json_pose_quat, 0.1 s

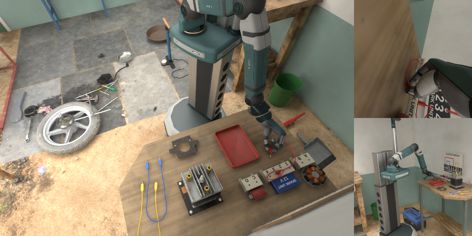R 232 619 833, 64 38 -67, -51 86 0, 1, tips 15 34 125, 16 57 125, 6 43 70. Base. Camera 760 624 1631, -38 -43 -82, -71 71 -5
{"arm": {"position": [0.232, 0.619, 0.833], "rotation": [0.391, -0.243, 0.881, 0.110], "gripper": 0.001, "thumb": [0.015, 0.034, 0.125], "index": [0.016, 0.057, 0.125], "middle": [0.006, 0.043, 0.070]}, "base": [0.000, 0.000, 0.000]}

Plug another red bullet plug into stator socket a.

{"arm": {"position": [0.233, 0.619, 0.832], "rotation": [0.391, -0.243, 0.881, 0.109], "gripper": 0.000, "thumb": [0.015, 0.037, 0.124], "index": [0.016, 0.054, 0.125], "middle": [0.006, 0.044, 0.069]}, "base": [0.000, 0.000, 0.001]}
